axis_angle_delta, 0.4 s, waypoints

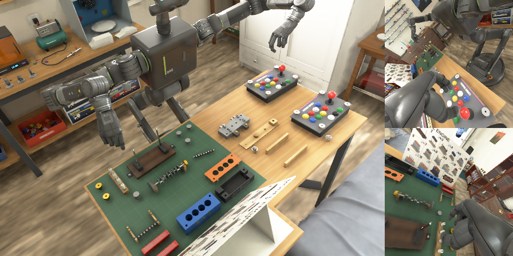R 370 -459 993, 0 0 -100, 95 -30 0, 19, tips 14 23 124, 15 71 126, 6 43 74, -10 41 66, -22 39 60. L 378 424 1008, 0 0 -100, 22 98 0, 42, tips 15 -18 124, 24 -75 125, 6 -75 126, -10 -41 66, -21 -39 59. Base. Camera 1123 -638 1735, -59 39 -70, 63 77 -10

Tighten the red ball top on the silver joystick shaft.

right position: 0.0 0.0 0.0; gripper: 1.9; thumb: 0.0 0.1 0.0; index: 0.0 -0.1 0.1; middle: 0.0 0.0 0.0; ring: 0.0 0.0 -0.1; little: 0.0 0.1 0.0
left position: -0.6 -0.3 0.9; rotation: -0.02 0.01 1.00 17.3; gripper: 4.2; thumb: 0.1 0.0 0.0; index: 0.0 0.0 0.0; middle: 0.0 0.0 0.0; ring: 0.0 0.0 0.0; little: 0.0 0.0 0.0
base: 0.0 0.0 0.0
